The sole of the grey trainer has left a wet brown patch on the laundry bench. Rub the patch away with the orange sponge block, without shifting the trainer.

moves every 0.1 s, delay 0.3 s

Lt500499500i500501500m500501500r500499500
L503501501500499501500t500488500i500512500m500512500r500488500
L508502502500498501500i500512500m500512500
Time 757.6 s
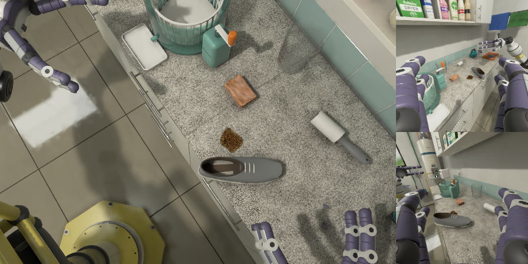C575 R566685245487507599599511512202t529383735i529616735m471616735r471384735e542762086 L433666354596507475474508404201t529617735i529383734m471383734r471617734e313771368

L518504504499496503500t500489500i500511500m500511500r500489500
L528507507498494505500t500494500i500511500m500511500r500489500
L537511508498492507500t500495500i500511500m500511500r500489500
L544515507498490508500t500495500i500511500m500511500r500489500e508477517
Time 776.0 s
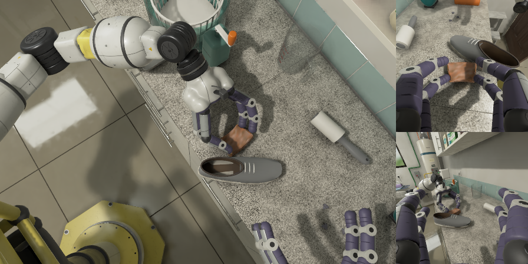C575 R566685245487507599599511512202t529383735i529616735m471616735r471384735e542762086 L530738313551564442425500434074t529550735i529450734m471450735r471550735e380729381

L475496524503498503500
L479499520502499503500
L486500513
L492500508501501502500
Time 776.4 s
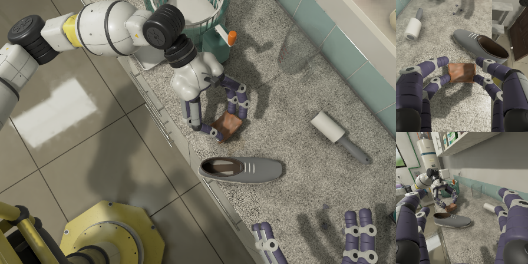C575 R565685245487507599599511512202t529383735i529616735m471616735r471384735e542762086 L520732324550570449428501430074t529550735i529450734m471451735r471550734e372722386

L497500503r500498500
L499500501
L500500500500500500500m500503499
L500500500
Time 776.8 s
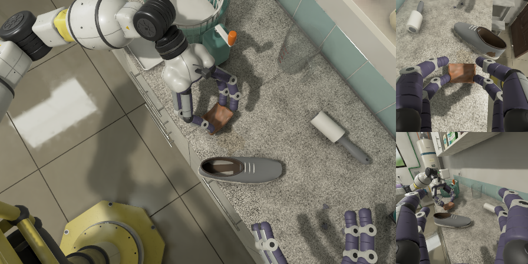C575 R566685245487507599599511512202t529383735i529616735m471616735r471384735e542762085 L516732328548572450428500431074t529550735i529450734m471451735r471550734e369721387

hold
Lr500497500
L501500501500498500500
L502500502500495500500m500502500
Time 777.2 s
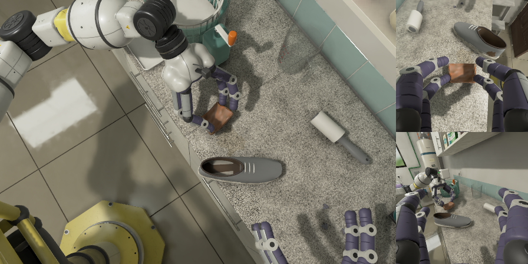C575 R566685245487507599599511512202t529383735i529616735m471616735r471384735e542762086 L516732328548572450428500431074t529550735i529450734m471451734r471550734e369721387

L505500505500490500500
L508501507500486500500
L508502508500483500500e491494504
L509502508500482500500
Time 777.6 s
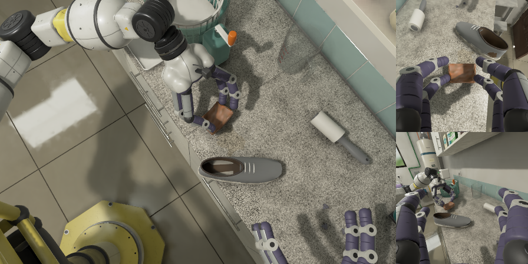C575 R566685245487507599599511512202t529383735i529616735m471616735r471384735e542762086 L517733329552572454434500425074t529550735i529450734m471450734r471551735e368721387

L509501509500482499500r500496499
L509503509500481499500
L509503509501481499500
L509501509501482500500
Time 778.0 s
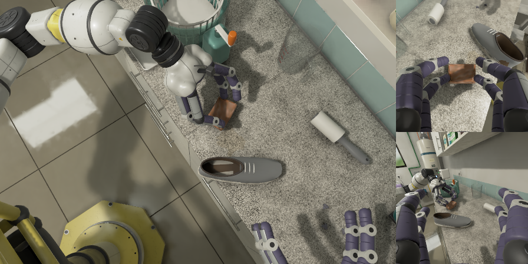C575 R566685245487507599599511512202t529383735i529616735m471616735r471384735e542762086 L521733333560572466452499412074t529550735i529450734m471450735r471550735e365719389

L509501509500482500500
L509501509500482500500
L509501508501481499500r500497500
L509500508501481500500
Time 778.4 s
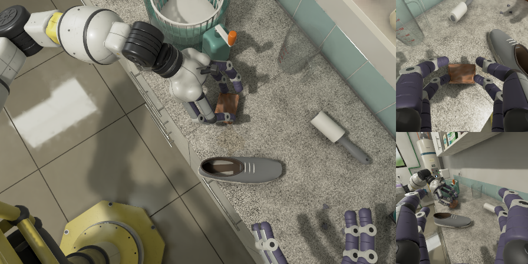C575 R566685245487507599599511512202t529383735i529616735m471616735r471384735e542762086 L526734338568572486481499402074t529550735i529450734m471450735r471550734e366717389

L510501508501481500500m500502500
L510501509501482500500
L509502508501482500500
L509502509501481500500
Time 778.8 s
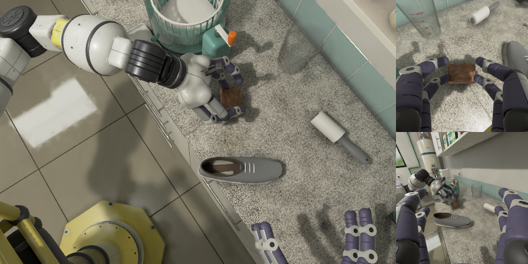C575 R566685245487507599599511512202t529383735i529616735m471616735r471384735e542762086 L529734343569572505509499400074t529550735i529450734m471450735r471550735e372716387

L509502508501481500500m500503499r500498499
L509504507501482500500
L508505506501484501500
L506505505501485501500
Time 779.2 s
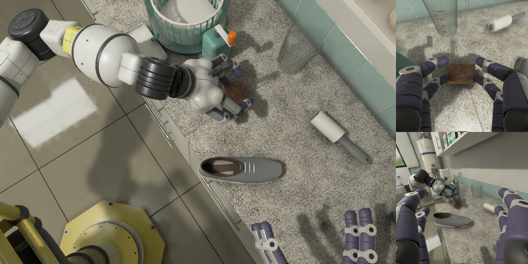C575 R566685245487507599599511512202t529383735i529616735m471616735r471384735e542762086 L533735348565572524535499406074t529550735i529450734m471449735r471550735e382715383

L507508506501489500500
L508511507501494500500r500497500
L507511506
L505508504
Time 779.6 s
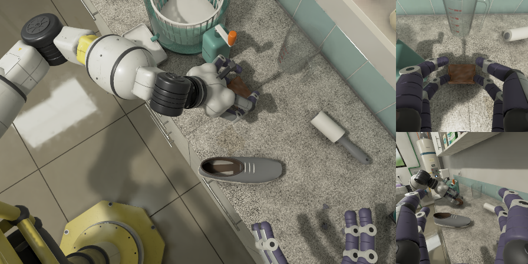C575 R566685245487507599599511512202t529383735i529616735m471616735r471384735e542762086 L536737351559572537554499416074t529550735i529450734m471450734r471550734e391714379

L502505501
hold
Lm500504500
Lr500496500
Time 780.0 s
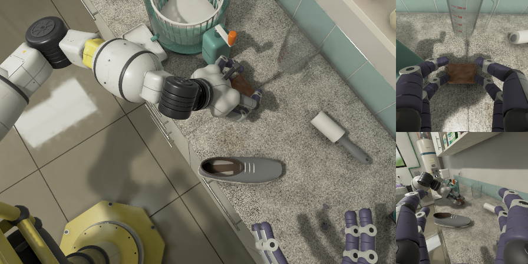C575 R565685245487507599599511512202t529383735i529616735m471616735r471384735e542762086 L538741353558572538555500417074t529550735i529450734m471449734r471551735e393715378

Lt500504500i500496500m500500499r500499500
Lt500516500i500484500m500486500r500513500
Lt500522500i500477500m500475499r500524499
Lm500474499r500526499
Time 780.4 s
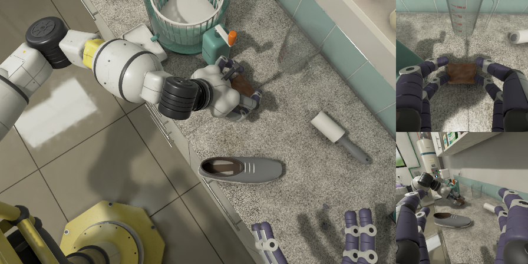C575 R566685245487507599599511512202t529383735i529616735m471616735r471384735e542762086 L538741353558572538555500417075t529551735i529450734m471449735r471551735e393715378

Lm500485500r500516500
Lm500498500r500503500
Lr500497500
L498497499m500504500r500496500
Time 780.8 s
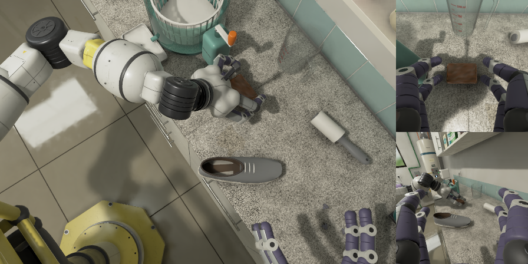C575 R566685245487507599599511512202t529383735i529616735m471616735r471384735e542762086 L538741353558572538555500417118t529572735i529428735m471423734r471577734e393716378

L496494497
L490487494
L485482490
L478475486500502501500
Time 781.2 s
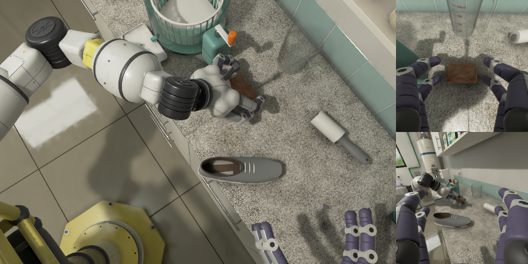C575 R566685245487507599599511512202t529383735i529616735m471616735r471384735e542762086 L537740352558572538555500417119t529572735i529427734m471426734r471574734e392715378

L473470481500503501500
L469467479500504501500
L468468478500504501500
L468469478499504501500
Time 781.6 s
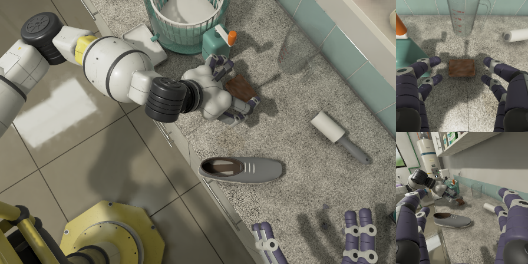C575 R566685245487507599599511512202t529383735i529616735m471616735r471384735e542762086 L529730346559571537553500415119t529573735i529427734m471426734r471574734e389711380

L469470478499504502500
L472473481499504502500
L477478484500504502500
L483486489500503502500
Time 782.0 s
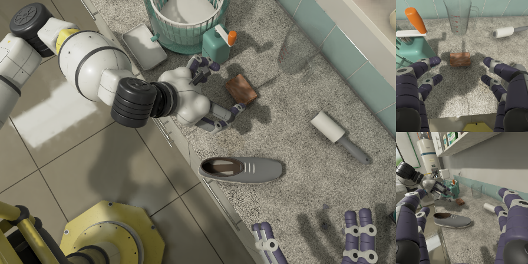C575 R566685245487507599599511512202t529383735i529616735m471616735r471384735e542762086 L515717337562571533548500412119t529573735i529427734m471426734r471574734e385705383

L490491494
L496495497499501501500
L499498499
hold
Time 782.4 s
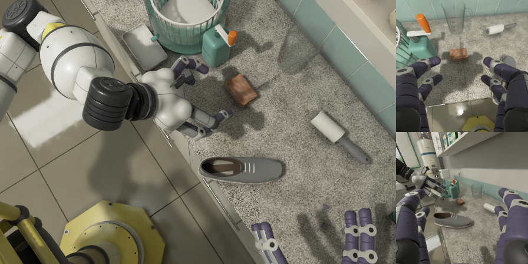C575 R566685245487507599599511512202t529383735i529616735m471616735r471384735e542762086 L508710332563571531544500410119t529573735i529427734m471426734r471574734e383701385

hold
hold
hold
hold
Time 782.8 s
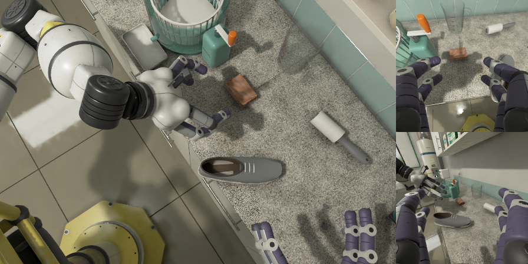C575 R566685245487507599599511512202t529383735i529616735m471616735r471384735e542762086 L507710332563572530543500410119t529573735i529427734m471426734r471574734e383701385

hold
hold
hold
hold
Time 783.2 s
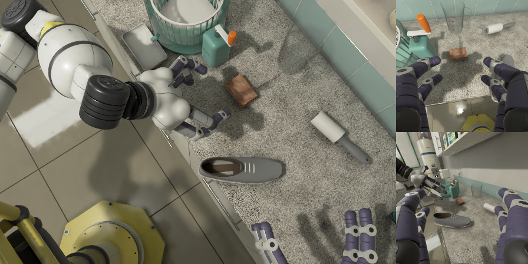C575 R566685245487507599599511512202t529383735i529616735m471616735r471384735e542762086 L507710332563572530543500410119t529573735i529427734m471426734r471574734e383701385

hold
hold
hold
hold
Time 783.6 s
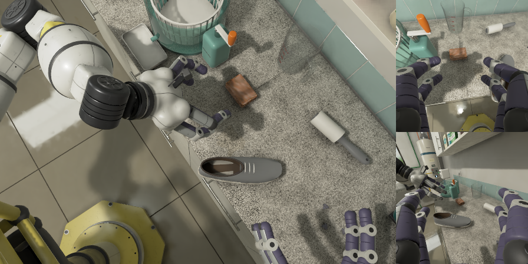C575 R566685245487507599599511512202t529383735i529616735m471616735r471384735e542762086 L507710332563572530543500410119t529573735i529427734m471426734r471574734e383701385

hold
hold
hold
hold
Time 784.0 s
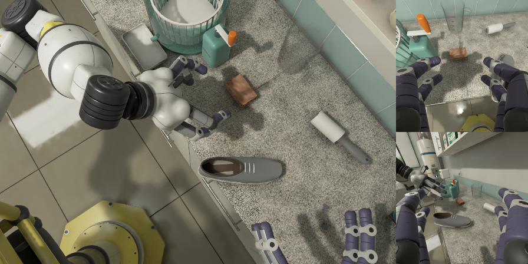C575 R566685245487507599599511512202t529383735i529616735m471616735r471384735e542762086 L507710332563572530543500410119t529573735i529427734m471426734r471574734e383701385

done
